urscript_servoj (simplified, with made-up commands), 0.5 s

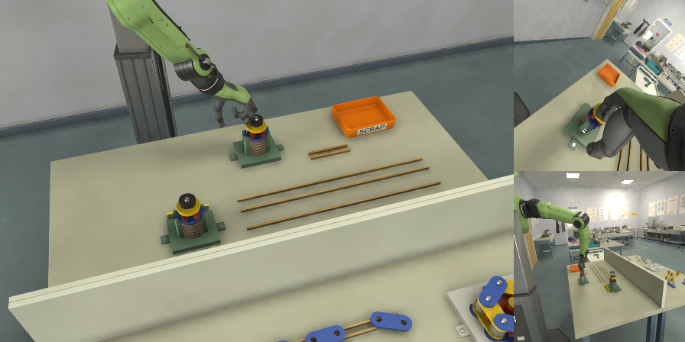R joints -61 65 98 0 48, 187 -432 935, -4 -6 -100, 95 31 -6, 49, tips 15 14 125, 24 79 126, 6 78 125, -10 40 66. Torso joints 937. Base. Camera 196 -1404 1749, 4 69 -72, 100 -6 -1
servoj([-1.0642, 1.1309, 1.7162, 0.0086, 0.8295])
rq_move(124)
set_thumb([0.015, 0.014, 0.125])
set_index([0.024, 0.079, 0.126])
set_middle([0.006, 0.078, 0.125])
set_ring([-0.010, 0.040, 0.066])
set_torso([0.937])
set_base([0.000, 0.000, 0.0000])

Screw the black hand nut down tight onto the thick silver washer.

servoj([-0.9504, 0.9603, 1.8612, -0.2413, 0.6157])
rq_move(119)
set_index([0.024, 0.080, 0.126])
set_middle([0.006, 0.080, 0.125])
set_ring([-0.010, 0.041, 0.065])
set_torso([0.936])
set_base([0.000, 0.000, 0.0002])
